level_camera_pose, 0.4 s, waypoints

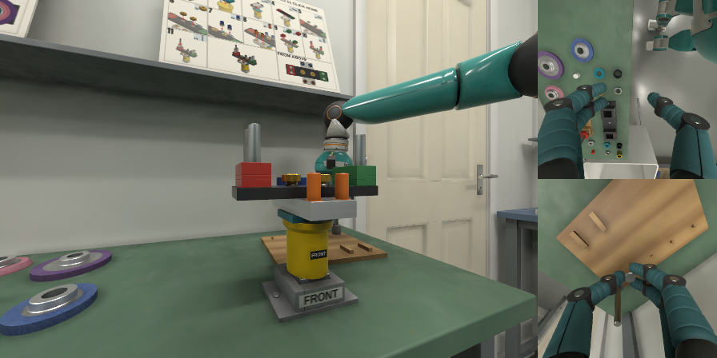R 152 80 451, -8 100 4, -93 -9 36, 4, tips 0 -11 145, 12 10 147, -12 10 146. L -264 -75 53, 1 100 1, 28 1 -96, 56, tips 0 37 146, 12 -36 147, -12 -36 147. Base. Head -18 0. Camera 160, 0 0 100, 100 0 0
R538520363492600504407491536004t500500500i500500500m500500500 L434481263501600501528501404056t500500500i500500500m500500500 B500500500 E500500

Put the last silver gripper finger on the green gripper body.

R543508347492600504408491537000t500511495i500490496m500492497 L434481263500600501528501404056t500499500
